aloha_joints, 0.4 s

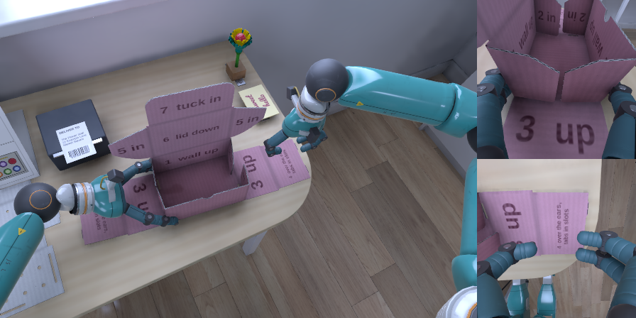R joints 107 75 -68 105 -85 87 -31, 523 -222 62, 0 5 -100, -5 -100 -5, 45, tips 0 -31 129, 12 31 130, -12 30 131. L joints 73 61 -44 89 -51 57 -163, 543 72 29, -5 -90 -43, -100 5 1, 120, tips 0 73 145, 12 -65 150, -12 -64 148. Torso joints 318. Base. Camera 238 109 746, 39 -27 -88, -40 -91 11
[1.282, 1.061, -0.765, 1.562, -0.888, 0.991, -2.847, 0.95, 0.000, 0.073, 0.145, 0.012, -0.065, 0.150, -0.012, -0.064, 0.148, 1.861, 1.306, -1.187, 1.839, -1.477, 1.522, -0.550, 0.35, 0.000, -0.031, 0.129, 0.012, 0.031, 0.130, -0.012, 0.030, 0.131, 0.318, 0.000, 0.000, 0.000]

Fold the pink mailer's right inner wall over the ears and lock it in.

[1.282, 1.058, -0.767, 1.557, -0.889, 0.993, -2.846, 0.83, 0.000, 0.061, 0.149, 0.012, -0.060, 0.152, -0.012, -0.049, 0.150, 1.763, 1.364, -1.201, 1.867, -1.523, 1.438, -0.594, 0.35, 0.000, -0.031, 0.129, 0.012, 0.031, 0.130, -0.012, 0.030, 0.131, 0.318, 0.000, 0.000, 0.000]
